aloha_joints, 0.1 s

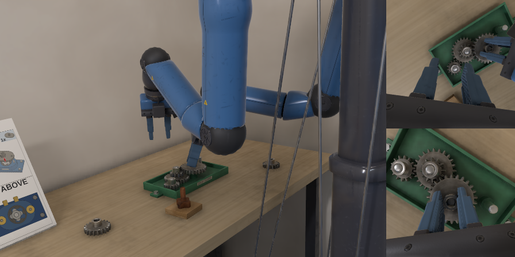R joints -35 6 94 7 -82 158, 444 71 945, 18 27 -95, 84 -54 0, 24. L joints -2 -3 125 7 -106 158, 444 178 1054, 27 -13 -95, -45 -89 0, 38. Torso joints 831. Base. Camera -616 767 1375, 81 -54 -25, -56 -82 -5
[-0.027, -0.061, 2.190, 0.130, -1.850, 2.754, 0.40, -0.608, 0.107, 1.636, 0.125, -1.433, 2.753, 0.25, 0.831, 0.000, 0.000, 0.000]

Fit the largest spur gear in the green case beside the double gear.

[-0.028, -0.062, 2.192, 0.130, -1.850, 2.755, 0.40, -0.608, 0.104, 1.625, 0.125, -1.421, 2.751, 0.00, 0.831, 0.000, 0.000, 0.000]
